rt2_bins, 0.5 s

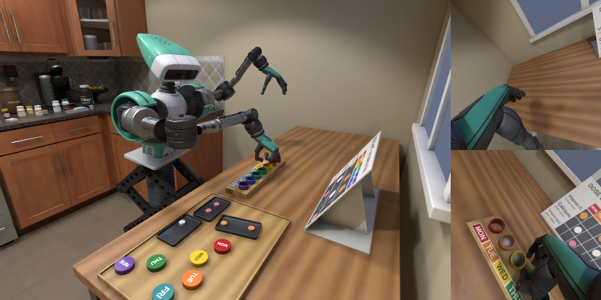R 514 54 52, -12 -3 -99, 95 29 -12, 13, tips 18 27 107, 17 67 108, 6 44 74, -10 40 66, -21 39 59. L 431 421 309, 1 0 -100, -91 -42 -1, 96, tips 15 12 123, 21 -106 124, 4 -106 125, -13 -107 122, -28 -104 102. Base. Camera 776 -893 464, -41 85 -34, 90 43 0

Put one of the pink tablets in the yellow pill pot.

0 112 34 127 128 128 169 221 128 128 128 128 128 128 128 128 128 128 128 128 128 128 128 128 128 128 128 128 128 0 128 128 128 128 128 128 128 128 128 128 128 128 128 128 128 128 128 128
